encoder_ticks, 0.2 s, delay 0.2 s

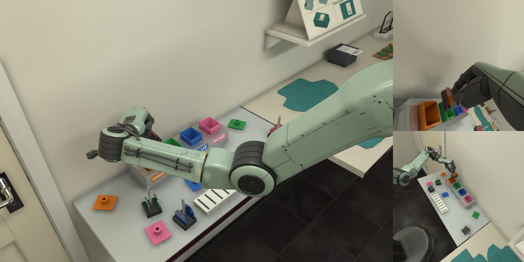R joints -29 35 62 -65 -87 65, 744 125 191, 15 -50 -85, 68 -58 46, 0, tips 20 50 148, 31 64 150, 8 59 148, -14 50 73. Torso joints 775. Base. Camera 34 570 843, 57 -54 -62, -71 -70 -4
1716,2451,2751,1305,1053,2788,0,20,50,148,31,64,150,8,59,148,-14,50,73,775,0,0,2048

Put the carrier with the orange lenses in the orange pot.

1706,2421,2763,1268,1074,2841,0,20,50,147,31,63,149,8,62,149,-14,50,73,775,0,0,2048
